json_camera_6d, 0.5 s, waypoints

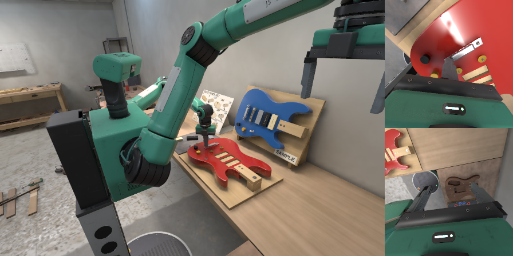R 277 -57 354, 6 91 41, 49 33 -81, 110. L 83 97 1115, 6 91 42, 97 5 -26, 0. Base. Camera 655, -6 -91 -41
{"right": {"position": [0.277, -0.057, 0.354], "rotation": [0.869, -0.252, 0.425, 0.490, 0.333, -0.805], "gripper": 0.110}, "left": {"position": [0.083, 0.097, 1.115], "rotation": [0.253, -0.418, 0.873, 0.966, 0.050, -0.255], "gripper": 0.000}, "base": [0.000, 0.000, 0.000]}

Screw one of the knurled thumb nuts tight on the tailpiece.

{"right": {"position": [0.278, -0.057, 0.354], "rotation": [0.869, -0.253, 0.425, 0.491, 0.333, -0.805], "gripper": 0.110}, "left": {"position": [0.083, 0.098, 1.113], "rotation": [0.862, -0.259, 0.435, 0.502, 0.327, -0.800], "gripper": 0.000}, "base": [0.000, 0.000, 0.000]}
